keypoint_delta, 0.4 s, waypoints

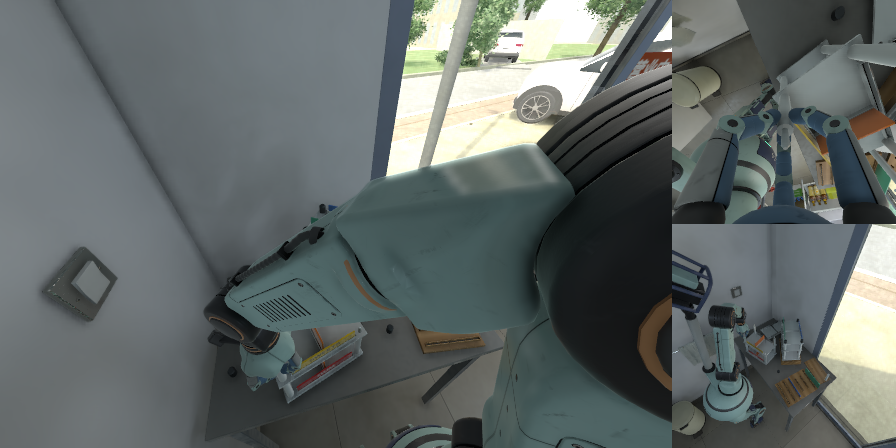R -121 522 160, -1 100 1, 59 0 81, 11, tips 0 -13 146, 12 8 146, -12 7 146. Base. Camera 747, 0 65 76, 100 0 0

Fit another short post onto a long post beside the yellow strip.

R500500500498500496503500504t500497500i502501500m498501500
